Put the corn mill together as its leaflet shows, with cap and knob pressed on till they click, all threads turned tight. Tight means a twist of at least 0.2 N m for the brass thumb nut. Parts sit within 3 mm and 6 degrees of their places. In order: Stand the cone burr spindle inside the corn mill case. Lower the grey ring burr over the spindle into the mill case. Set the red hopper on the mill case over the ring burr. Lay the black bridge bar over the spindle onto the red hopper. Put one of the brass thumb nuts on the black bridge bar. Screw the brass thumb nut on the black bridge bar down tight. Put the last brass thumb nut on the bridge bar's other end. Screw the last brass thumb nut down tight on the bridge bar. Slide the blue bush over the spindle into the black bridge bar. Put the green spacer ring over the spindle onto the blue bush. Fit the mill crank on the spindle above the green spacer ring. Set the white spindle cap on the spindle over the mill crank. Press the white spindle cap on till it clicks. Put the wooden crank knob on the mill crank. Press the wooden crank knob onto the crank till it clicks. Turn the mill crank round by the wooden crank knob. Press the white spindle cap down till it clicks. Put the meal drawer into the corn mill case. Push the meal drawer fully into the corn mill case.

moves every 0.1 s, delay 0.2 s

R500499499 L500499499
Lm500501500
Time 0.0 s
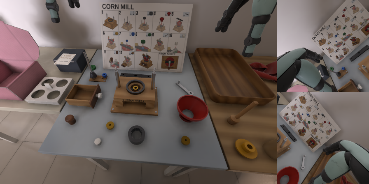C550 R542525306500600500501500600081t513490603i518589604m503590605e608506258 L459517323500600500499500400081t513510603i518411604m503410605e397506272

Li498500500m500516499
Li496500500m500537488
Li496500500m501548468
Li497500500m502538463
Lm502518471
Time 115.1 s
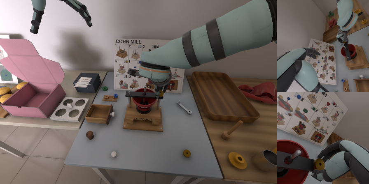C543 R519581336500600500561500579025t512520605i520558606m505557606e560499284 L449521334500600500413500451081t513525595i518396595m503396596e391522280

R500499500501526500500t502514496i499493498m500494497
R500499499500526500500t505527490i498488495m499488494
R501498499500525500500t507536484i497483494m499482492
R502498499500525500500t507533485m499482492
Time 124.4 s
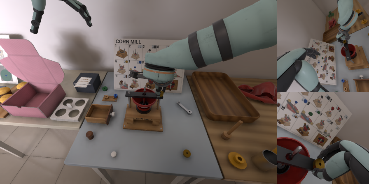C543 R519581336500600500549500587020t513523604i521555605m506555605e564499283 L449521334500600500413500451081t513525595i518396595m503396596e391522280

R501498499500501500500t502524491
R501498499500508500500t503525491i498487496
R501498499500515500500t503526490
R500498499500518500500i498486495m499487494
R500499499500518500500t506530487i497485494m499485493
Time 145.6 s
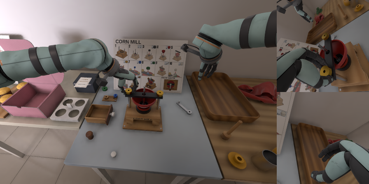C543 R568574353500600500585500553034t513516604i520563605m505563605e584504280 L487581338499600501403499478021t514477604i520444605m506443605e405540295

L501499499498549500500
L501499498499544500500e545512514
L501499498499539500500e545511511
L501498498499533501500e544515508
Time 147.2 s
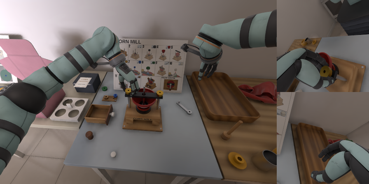C543 R567574353500600500585500553034t513516604i520563605m505563605e584503279 L487581338499600501407499538026t513480605i521442605m505442605e415556298

L500499499501449499500t500502500
L500499499501449499500t499501500m500499500
L500498499500449499500i499499500e492484497
L500498499500449499500
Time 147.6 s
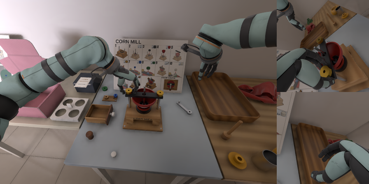C543 R568574353500600500585500553034t513516604i520563605m505563605e584504280 L487581338499600501408499461030t514482605i521440605m505439605e403552294

L500498499500449499500
L501498499500449499500
L501498499501449500500
L500498499501448500500
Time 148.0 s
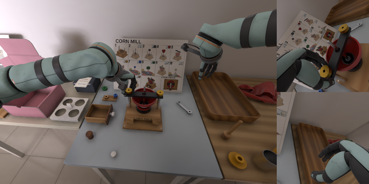C543 R568574353500600500585500553034t513516604i520563605m505563605e584503280 L487581338500600500461500408031t513482605i520439605m505439605e407542296

L500497499500448500500
L500497499500449500500
L500498499500449500500
Re500502502 L501499498499449501500e559461491
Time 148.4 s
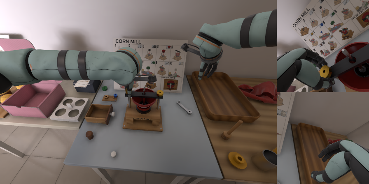C543 R567574353500600500585500553034t513516604i520563605m505563605e584503280 L487581338501600500537500407031t513482605i520439605m505439605e425527298

L500499498499452501500e567451479
L500495499501470500500e547466481
L500494500502489499500
hold
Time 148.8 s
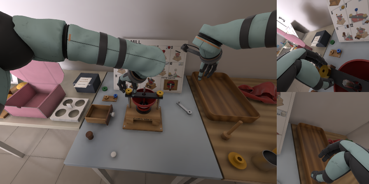C543 R567574353500600500585500553034t513516604i520563605m505563605e584504280 L487581338499600500589500454032t510484605i520439605m505439605e448510292

hold
hold
hold
hold
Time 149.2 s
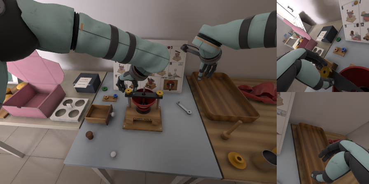C543 R567574354500600500585500553034t513516604i520563605m505563605e584504280 L487581338500600501591500458031t513483605i520439605m505439605e449509292

L500498497
L499499498
hold
hold
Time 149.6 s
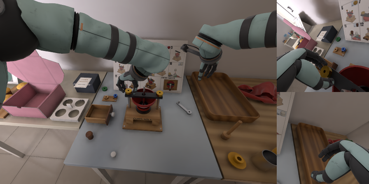C543 R567574354500600500585500553034t513516604i520563605m505563605e584504280 L487581338500600501591500457031t513483605i520439605m505439605e448509292

hold
Lt500494500i500505500m500505500
hold
Lt500494500i500505500
Lt500499500i500501500m500501500
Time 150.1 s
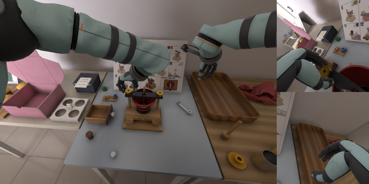C543 R567574353500600500585500553034t513516604i520563605m505563605e584504280 L487581338500600501591500457027t513480605i520441605m505441605e449509292

Lt500493498i500503499m500503499
Lt501486496i499506498m500506498
Lt501481494i499509498m500508497
Lt501483495i499508498
L499498499500506500500t501483495i499509498m499509497e500498499
L499498499500516500500
L498498499500529500500t501488497i499506499m499506498e477498501
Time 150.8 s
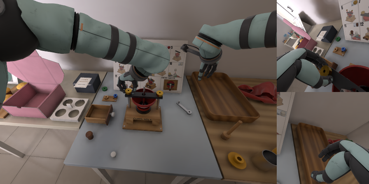C543 R567574353500600500585500553034t513516604i520563605m505563605e584504280 L487581338500600501590500456021t513477604i520443605m506443605e448508291

L498499498500541500500m500506498
L499499498500547500500t500487496
L499499499499549500500t500485496i499508498m500507498e445527509
L499499499500549500500t500484495i499509497m500508497
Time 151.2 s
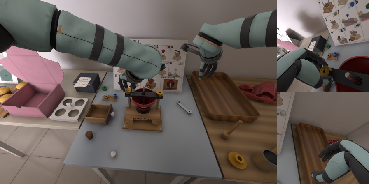C543 R567574353500600500585500553034t513516604i520563605m505563605e584504280 L487580338500600500558500419022t514477604i520443606m505443605e433509292

L499499499500549500500t501483495i499510497m500509497
L500499499500550500500
L500499499500550500500i499508498
L499499498499549500500
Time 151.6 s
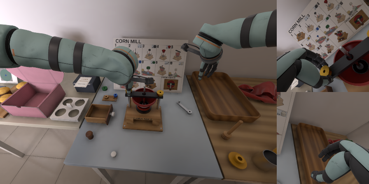C543 R568574353500600500585500553034t513516604i520563605m505563605e585504280 L487580337499600500487500401021t513477604i520443605m505443605e411522293

L500499499499550500500t500488497i500506499m500506498
L500499499500550500500t500487496i499507498m500507497
L500499499500550500500t500485495i499508498
L501499499500550500500t501483495m500509497
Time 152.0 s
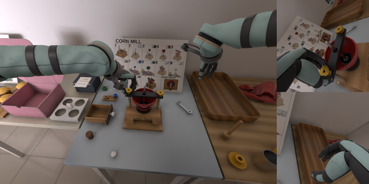C543 R568573353500600500585500553034t513516604i520563605m505563605e585504279 L487580338499600500422500437021t513477605i520443605m505443605e402533291

L501499498500550500500m500508497
L501499498500550500500
L501499498500550501500t501482494
L501499498500547501500
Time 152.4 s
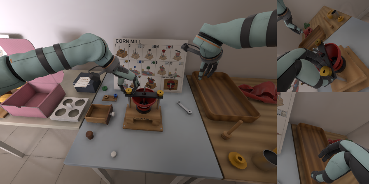C543 R568573353500600500585500553034t513516604i520563605m505563605e585504279 L487580338500600500400500507021t513477605i520444605m505443605e410544297

L501498498500542501500e545509511
L501498497501537501500e545513509
L501499497501525501500e534513505
hold
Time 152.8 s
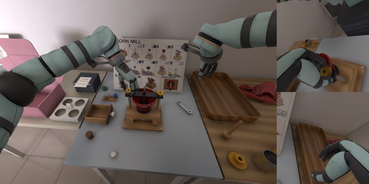C543 R568574353500600500585500553034t513516604i520563605m505563605e585504279 L487580338501600500426501568021t513477604i520444605m506444605e427548301

L501498497501503502500
hold
hold
L500498498500494501500t500483495i499506498m500506498
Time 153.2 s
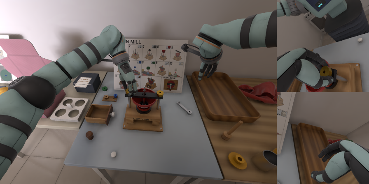C543 R568574353500600500585500553034t513516604i520563605m505563605e585504279 L487581338501600500438500579021t513478605i520444605m506444605e430550302

L500498498500486501500t500492498i500503499m500503499
L500498498501471501500t500501500i500499500m499500500
L500499498501456501500t501501500m500499500
L499499499501450500500t501501500i500498500m500498500
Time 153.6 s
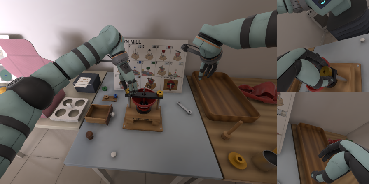C543 R567574353500600500585500553034t513516604i520563605m505563605e585504279 L487581338500600500427500568022t512479605i520445605m506444605e424552301

L499498499501449499500t501501500i500497500m500497500
L499498499500449499500t501503500i500496500m500497500e468501487
L500499499500449499500i500497500
L500499499501449500500
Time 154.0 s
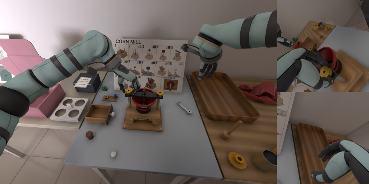C543 R568574353500600500585500553034t513516604i520563605m505563605e585504280 L487581338499600501400499499026t513480605i520442605m505441605e407554296

L500498498501449500500t500501500
L500498498500449499500
L500498499500449499500e514480506
L501498500501449499500m500499500
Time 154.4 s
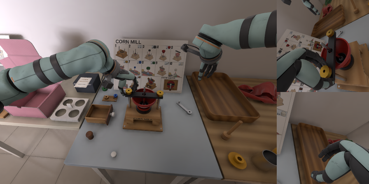C543 R568574353500600500585500553034t513516604i520563605m505563605e585504280 L487581338499600500429499429031t513483605i520439605m505440605e403545294

L501498499501449499500
L500498499500448500500
L500498499500448500500
L500498499500448501500
